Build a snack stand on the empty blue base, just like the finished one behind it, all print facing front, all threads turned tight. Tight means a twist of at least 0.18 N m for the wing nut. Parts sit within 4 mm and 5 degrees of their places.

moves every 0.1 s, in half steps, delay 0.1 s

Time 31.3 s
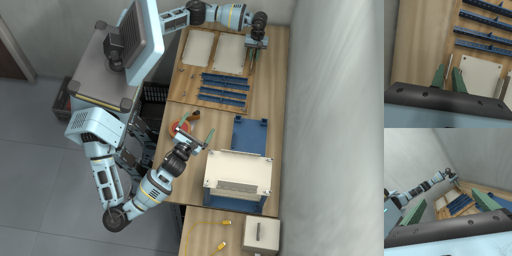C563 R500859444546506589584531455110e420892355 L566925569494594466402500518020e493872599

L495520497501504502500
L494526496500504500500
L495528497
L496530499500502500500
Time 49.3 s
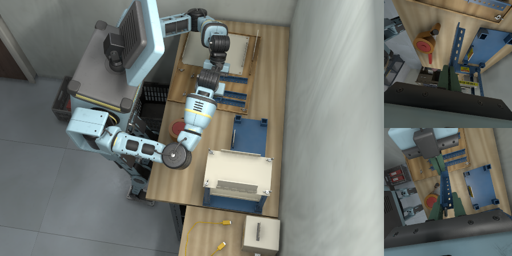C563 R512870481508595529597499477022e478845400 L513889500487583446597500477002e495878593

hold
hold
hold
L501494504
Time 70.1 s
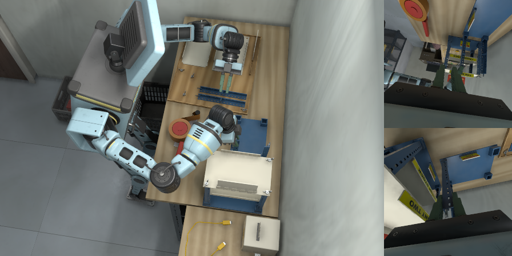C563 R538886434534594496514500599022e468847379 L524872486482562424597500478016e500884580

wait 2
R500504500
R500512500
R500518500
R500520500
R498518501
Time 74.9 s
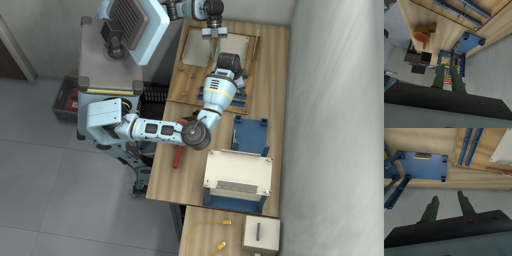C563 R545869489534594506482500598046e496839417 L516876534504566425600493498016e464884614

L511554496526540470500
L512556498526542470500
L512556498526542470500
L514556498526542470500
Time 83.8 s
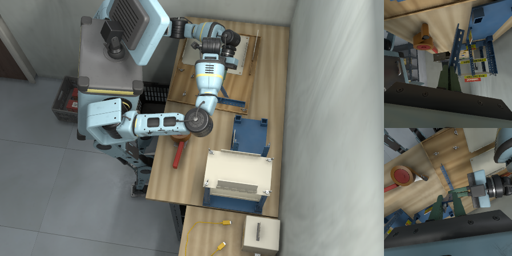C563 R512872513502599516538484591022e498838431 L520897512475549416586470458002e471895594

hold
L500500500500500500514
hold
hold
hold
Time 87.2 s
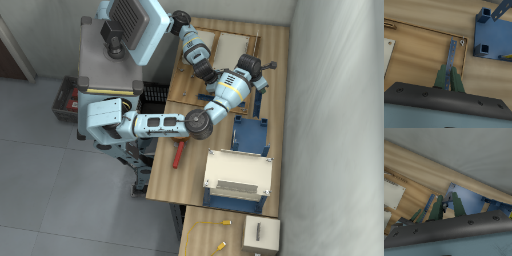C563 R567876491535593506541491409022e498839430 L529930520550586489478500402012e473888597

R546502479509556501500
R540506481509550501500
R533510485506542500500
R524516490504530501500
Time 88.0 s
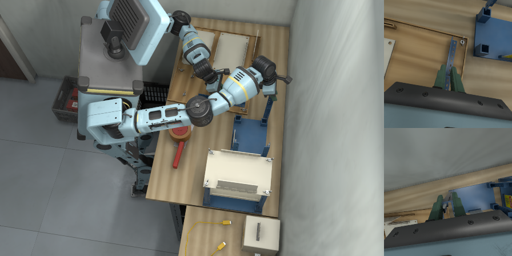C563 R580881485534594495487500401022e499841444 L529930520550586489478500402012e473888597

hold
hold
hold
R497502499
R497504497
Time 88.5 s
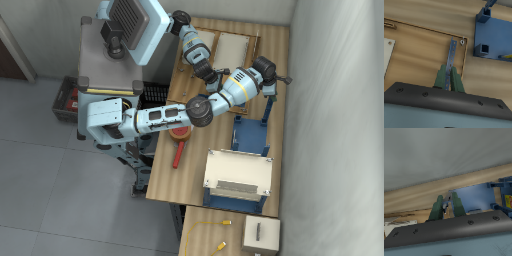C563 R580881485534594495487500401022e499841444 L529930520550586489478500402012e473888597

R497508497
R497508499
R498510501
R500512500
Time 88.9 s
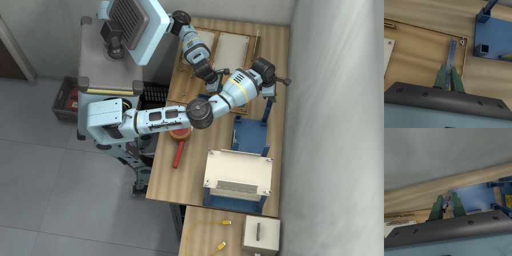C563 R580883484534594495487500401022e499842442 L529930520550586489478500402012e473888597

R500514500
R500510500
R500506500
hold
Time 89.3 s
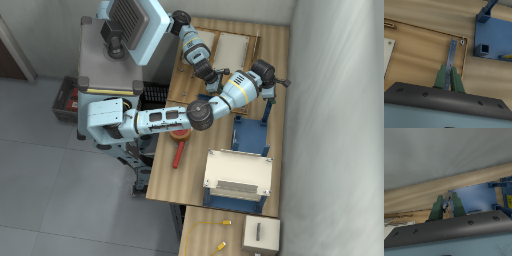C563 R580885485534594495487500401022e499843442 L529930520550586489478500402012e473888597

hold
hold
hold
L502510499
L504522499500498500500
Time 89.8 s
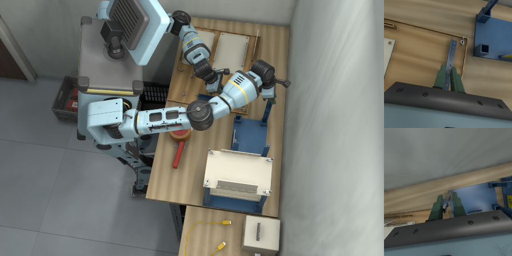C563 R580886485534594495487500401022e499844442 L529930520550586489478500402012e473888597

R500506500 L504532499
R500512500 L502534499499498498500
R500518500 L503532501
R498518501 L500530500500500500500
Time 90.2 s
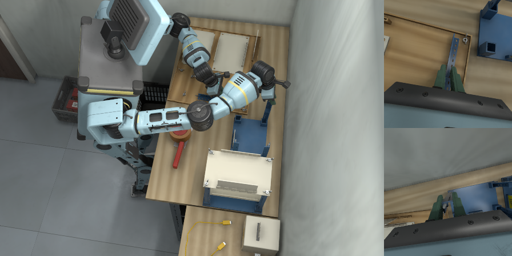C563 R580888485534594495487500401022e499844441 L530937520551586490480500402012e472891596

R498518501 L500526500
R500514500 L500522500
R500508500 L500512500
hold
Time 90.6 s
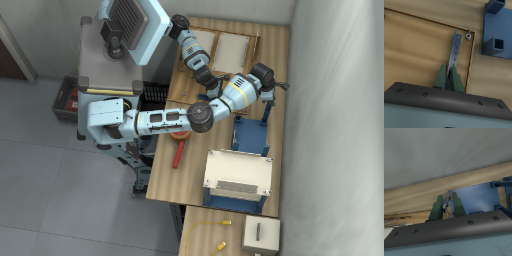C563 R580891485534594496487500401022e500846441 L530942520551586490480500402012e471894596

hold
R500506500501500502524 L500500500500500500487
hold
hold
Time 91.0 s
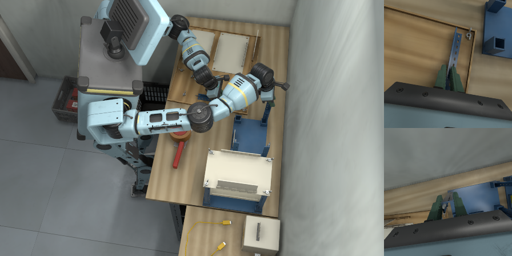C563 R580891485534594496487500401033e500846441 L530942520551586489480500402004e471894596

hold
R500498500
hold
hold
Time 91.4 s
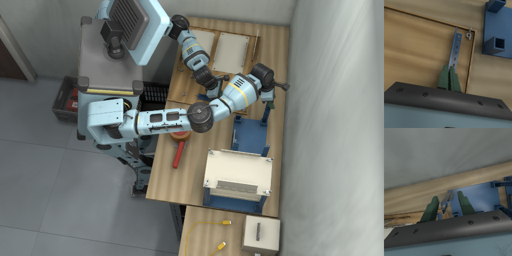C563 R580891485534594496487500401046e500846441 L530942520551586490480500402002e471894596

hold
hold
hold
hold
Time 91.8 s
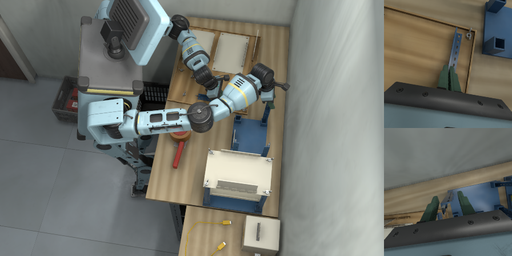C563 R580891485534594496487500401046e500846441 L530942520551586490480500402002e471894596

hold
hold
hold
hold
hold
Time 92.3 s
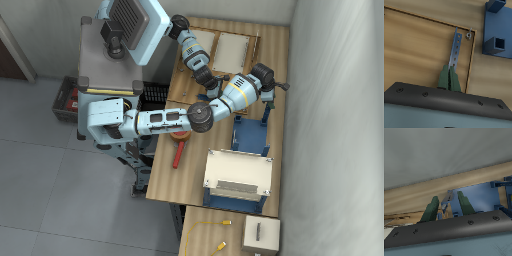C563 R580891485534594496487500401046e500846441 L530942520551586490480500402002e471894596

L500500500
R500492500 L500492500
R500478500 L500478500
R498456501 L499460498497498503500
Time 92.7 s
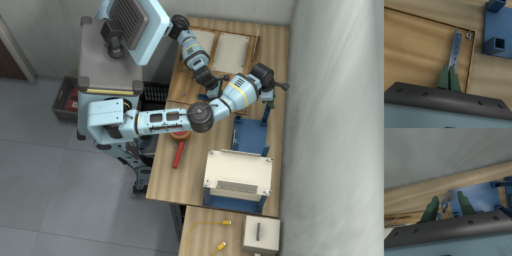C563 R580891485534594496487500401046e500846441 L530942520551586490480500402002e471894596

R494436500499498498500 L496446495494494508500
R477430501499490496500 L495440491489486516500
R455436504496478495500 L492446484480480528500
R437448506494466494500 L491454480475476533500
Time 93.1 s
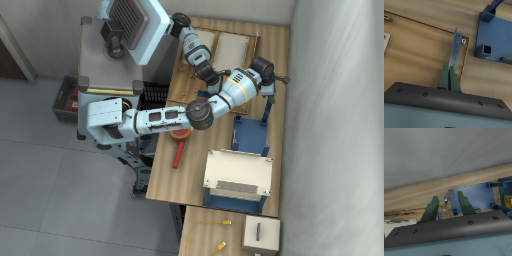C563 R578879485535594496490500401046e499840439 L530932519546588488485494401002e473890595

R423456508494460489500 L489458478475476533500
R415462511494456489500 L489462478476476535500
R404462515492452490500e481478430 L488458477474472536500
R396460515492446488500e476472432 L489454474471470539500
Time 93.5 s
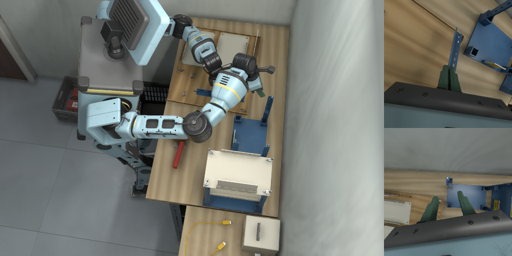C563 R562868487542591503518495402046e496836423 L527922514525594477507475403002e476888591

R389458515492444488500e476478439 L489452474469470542500
R387454516492444488500 L489450472469470542500
R387458516490444489500 L489452472471470541500
R390458517491444486500 L489450474471470541500
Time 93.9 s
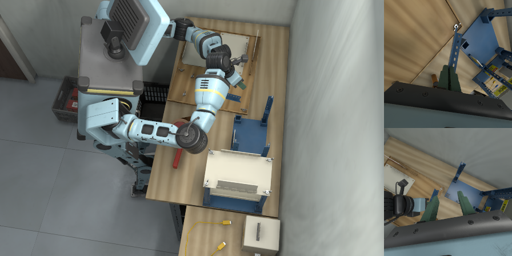C563 R539859490548587516554485417046e491831410 L525912509504591460538461416002e477888587

R392458517492444488500 L491448471469470542500
R396460515492448490500 L491448471469470540500
R418468512493460492500 L493446473471472539500
R442478509496472493500e489484493 L494448475473472538500
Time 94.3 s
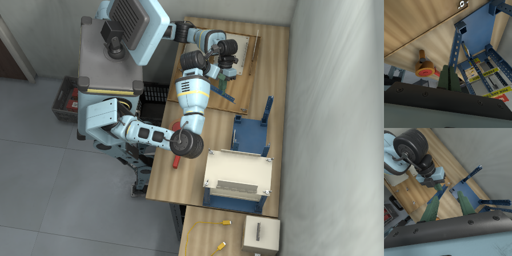C563 R516850493547583530580474446046e487827403 L523901502489579440567461437002e478890583

R470490506497484497500e493490492 L496460480476478531500
L498472486482484521500
L498486492491492511500
L499492498
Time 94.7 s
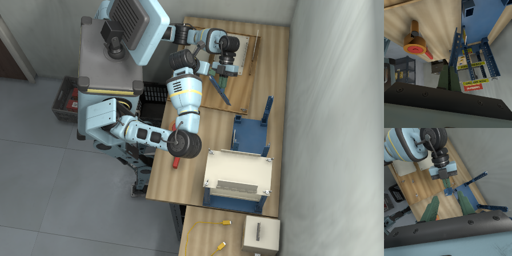C563 R508847494546582534585470458046e486825402 L522892498484564425585470456002e477892581

hold
hold
hold
R508516504500500500492
R517534507
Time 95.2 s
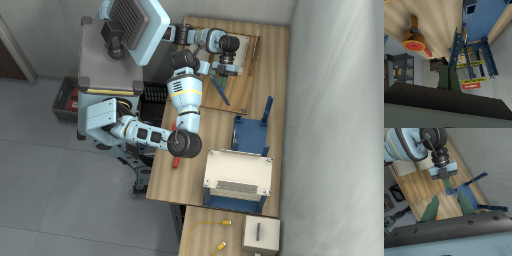C563 R508847494546582534586470458046e486825402 L522891498484563424586471457002e477892581

R521546508499500503500
R523550505
R522550503
R517548501
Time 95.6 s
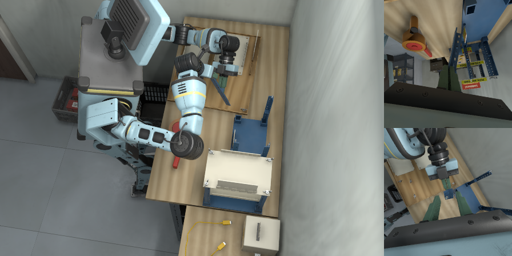C563 R512856496545583533586471458038e488830403 L522891498484563424585471457002e477892581

R515540501
R511530501
R506518500
hold
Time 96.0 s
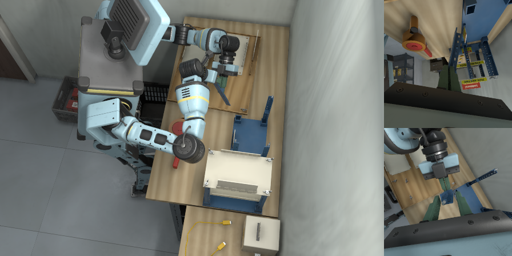C563 R516864496545583533586471458038e489835402 L522891498484563424585471457002e477892581

hold
R500500500500500500462
R500500500
hold
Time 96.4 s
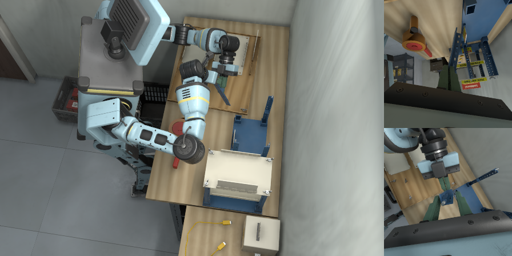C563 R516865496545583533586471458032e490835402 L522891498484563424585471457002e477892581

hold
hold
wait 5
L500500500500500500514
hold
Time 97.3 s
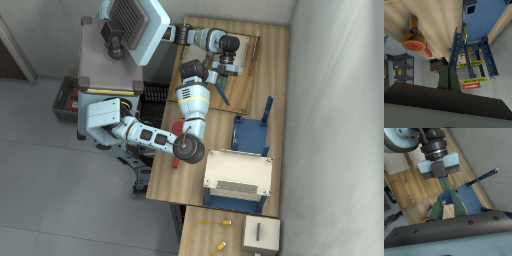C563 R516865496545583533586470458022e490835402 L522891498484563424585471457002e477892581

hold
hold
L502494506
R500498500 L504484520
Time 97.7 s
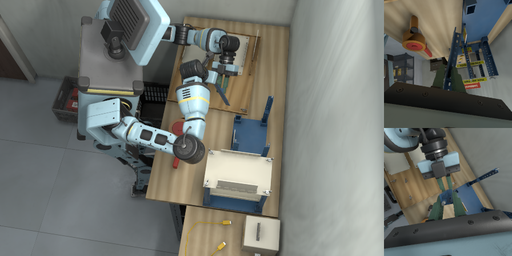C563 R516865496545583533586471458022e490835402 L522891498484563424585471457016e477892581

L508474537499500498500
L511466553501502496500
R506500498500508500500 L511474566499508485500
R516504497503520503500 L511498572501516472500
